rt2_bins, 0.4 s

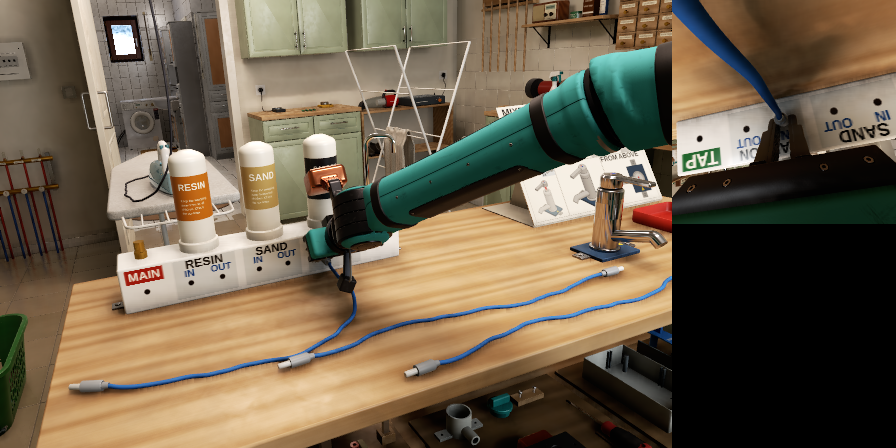R 722 493 45, 80 23 -55, -28 96 0, 13. Base. Camera -196 543 398, 95 -8 -30, -10 -99 -6

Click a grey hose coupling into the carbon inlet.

0 125 128 128 128 129 128 189 128 128 128
